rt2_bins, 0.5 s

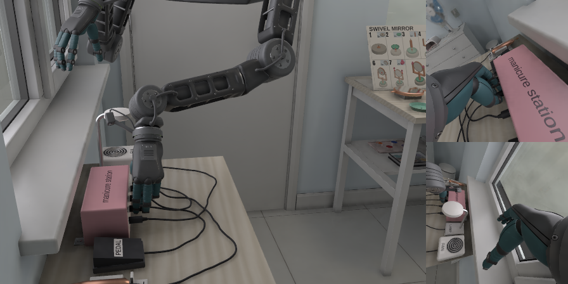R 438 -140 295, 0 0 -100, 100 0 0, 96, tips 15 -12 123, 21 106 124, 4 106 125, -13 107 122. L 613 150 45, 3 -12 -99, -75 -66 6, 9, tips 13 -35 124, 24 -61 126, 5 -59 126, -10 -43 56. Camera 1265 672 539, -82 -43 -39, -47 88 1

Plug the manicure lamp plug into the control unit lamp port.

0 128 128 128 128 128 128 0 128 128 128 128 128 128 128 128 128 128 128 128 128 128 129 128 128 128 198 130 133 128 128 124 127 128 123 128 128 129 133
